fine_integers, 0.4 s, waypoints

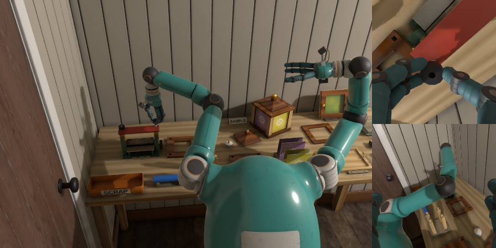R 312 -123 1294, 22 96 -19, 96 -25 -16, 126, tips 0 -75 146, 12 74 147, -12 74 147. L 514 407 964, 1 0 -100, 67 74 1, 19, tips 0 18 145, 12 -16 146, -12 -20 147. Base. Camera -812 234 1878, 81 2 -58, 0 -100 -3
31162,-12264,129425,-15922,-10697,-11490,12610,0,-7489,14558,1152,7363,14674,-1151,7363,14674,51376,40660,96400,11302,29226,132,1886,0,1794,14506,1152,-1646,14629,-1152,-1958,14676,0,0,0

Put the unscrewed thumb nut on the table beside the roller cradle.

31161,-12290,129418,-15920,-10698,-11494,12610,0,-7487,14559,1152,7361,14675,-1151,7360,14675,45379,38651,97400,18996,24950,113,439,0,1049,14209,1151,-1124,14415,-1151,-1432,14466,-37,32,1
